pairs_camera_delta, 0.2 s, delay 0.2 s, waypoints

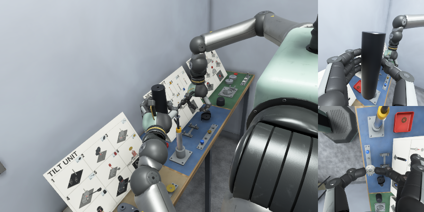R 186 21 1040, 7 86 50, -82 -23 53, 17, tips 0 -20 129, 23 93 137, 0 15 130, -23 92 138. L 3 -4 760, 7 -56 83, 99 -5 -12, 42, tips 0 31 144, 23 -28 146, 0 -29 146, -23 -29 146. Base. Camera 828, -12 -83 -54

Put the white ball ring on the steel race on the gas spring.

R: position x=-69 y=-19 z=-57 rotation rx=-0.2 ry=-0.5 rz=-0.6 grip=-3 thumb thumb_x=+0 thumb_y=+0 thumb_z=-1 index index_x=+0 index_y=+0 index_z=-1 middle middle_x=+0 middle_y=-2 middle_z=-1 ring ring_x=+0 ring_y=+5 ring_z=-4 | L: position x=-1 y=-1 z=-1 grip=-15 thumb thumb_x=+0 thumb_y=-40 thumb_z=-18 index index_x=+0 index_y=+25 index_z=-8 middle middle_x=+0 middle_y=+25 middle_z=-8 ring ring_x=+0 ring_y=+26 ring_z=-9 | base forward=+0 left=+0 turn_left=+0.0
